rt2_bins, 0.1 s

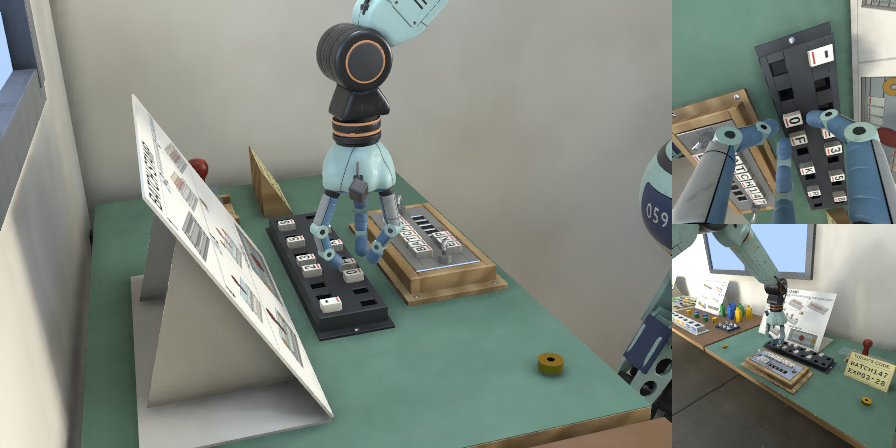R 574 20 884, 0 0 -100, 65 -76 0, 30, tips 0 -16 147, 32 19 147, -14 8 147. Base. Camera 880 904 1307, -27 -88 -38, -95 32 -5

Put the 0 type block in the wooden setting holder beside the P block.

0 128 128 128 128 128 120 201 128 128 128 128 128 128 128 128 128 128 128 128
